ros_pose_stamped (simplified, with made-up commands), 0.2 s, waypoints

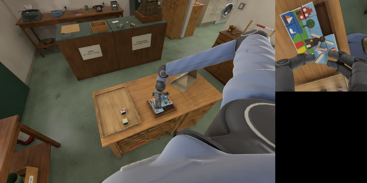R 544 -455 106, 0 1 -100, -88 48 0, 32, tips 0 -27 159, 15 27 160, -15 27 160. Base. Head -28 50. Camera 124 -45 960, 56 -30 -77, -47 -88 0
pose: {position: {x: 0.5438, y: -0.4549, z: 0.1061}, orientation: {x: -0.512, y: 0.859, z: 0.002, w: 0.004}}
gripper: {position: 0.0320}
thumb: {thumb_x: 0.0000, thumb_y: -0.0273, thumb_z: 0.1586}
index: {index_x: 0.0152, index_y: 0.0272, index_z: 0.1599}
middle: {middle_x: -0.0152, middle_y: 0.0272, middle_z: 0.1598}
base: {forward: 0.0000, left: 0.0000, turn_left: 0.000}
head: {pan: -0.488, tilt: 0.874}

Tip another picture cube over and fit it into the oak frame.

pose: {position: {x: 0.5065, y: -0.4953, z: 0.1056}, orientation: {x: -0.606, y: 0.796, z: 0.000, w: 0.000}}
gripper: {position: 0.0174}
thumb: {thumb_x: 0.0000, thumb_y: -0.0214, thumb_z: 0.1561}
index: {index_x: 0.0152, index_y: 0.0224, index_z: 0.1579}
middle: {middle_x: -0.0152, middle_y: 0.0222, middle_z: 0.1579}
base: {forward: 0.0001, left: 0.0000, turn_left: 0.000}
head: {pan: -0.487, tilt: 0.874}
